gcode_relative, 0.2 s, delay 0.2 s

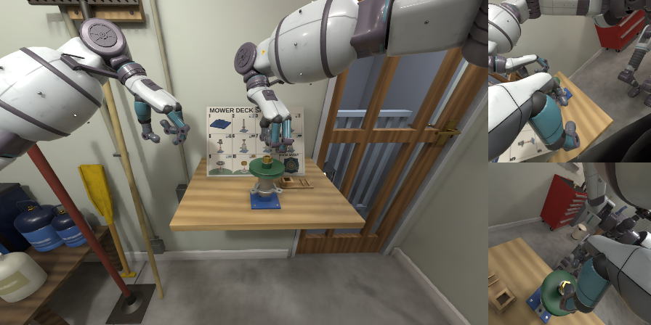R 702 -105 194, -2 0 -100, -96 -27 2, 23, tips 24 28 134, 25 89 135, 8 54 93. L 697 188 218, 1 0 -100, 28 96 0, 24, tips 24 -28 133, 25 -89 135, 9 -54 93. Camera 269 -3 381, 88 -4 -47, -5 -100 0

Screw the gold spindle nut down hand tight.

T1 G91 G1 X-6.0 Y-28.7 Z10.5 A0.4 B0.2 C-7.7 S23.3
T2 G91 G1 X0.0 Y0.0 Z0.0 A0.0 B0.0 C0.0 S23.7
